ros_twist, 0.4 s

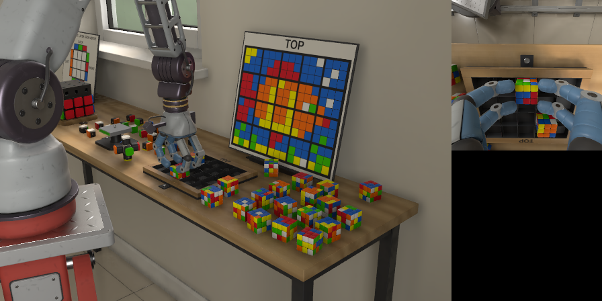R 575 -338 816, 0 0 -100, 92 40 0, 33, tips 18 -24 130, 18 24 130, -18 24 130, -18 -24 131. Base. Camera -568 -62 1286, 89 -31 -34, -34 -94 -2

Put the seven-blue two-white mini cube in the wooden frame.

twist: {linear: {x: -0.005, y: -0.001, z: 0.029}, angular: {x: 0.00, y: 0.00, z: -0.02}}
gripper: {position: 0.034}
thumb: {thumb_x: 0.000, thumb_y: 0.000, thumb_z: 0.000}
index: {index_x: 0.000, index_y: 0.000, index_z: 0.000}
middle: {middle_x: 0.000, middle_y: 0.000, middle_z: 0.000}
ring: {ring_x: 0.000, ring_y: 0.000, ring_z: 0.000}
cmd_vel: {linear: {x: 0.000, y: 0.000}, angular: {z: 0.000}}
